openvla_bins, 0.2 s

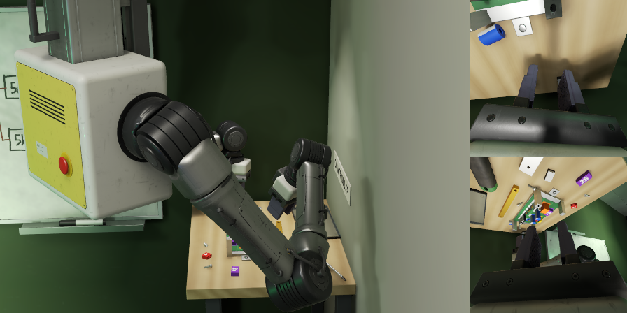R 105 122 1768, -35 70 62, -68 27 -68, 27. L -7 107 2113, 2 95 31, -95 -7 29, 32. Base. Camera 884, -2 -94 -34

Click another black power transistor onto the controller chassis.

128 128 128 128 128 128 74 119 128 141 131 85 113 87 128 128 128
